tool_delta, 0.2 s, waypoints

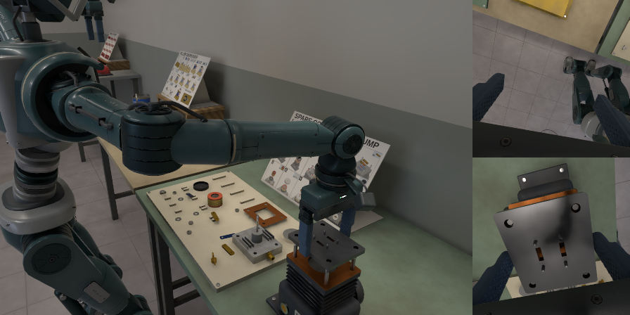R 172 401 527, 0 100 1, -85 0 -52, 96. L -515 93 1309, 0 100 0, 60 0 -80, 110. Base. Camera 605, 0 40 92, 100 0 0

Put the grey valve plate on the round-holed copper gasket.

R500500512499501499490 L500500500 B500500500
